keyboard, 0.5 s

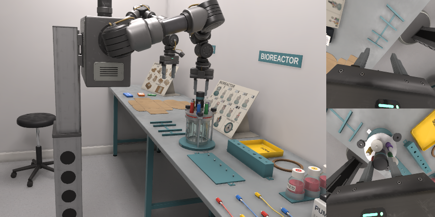R 198 279 1499, 0 100 0, 97 0 -22, 41. L 43 245 1784, 0 100 0, -76 0 -65, 60. Base. Camera 552, 1 24 97, 100 -5 0

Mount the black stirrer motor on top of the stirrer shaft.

R> r13 z11
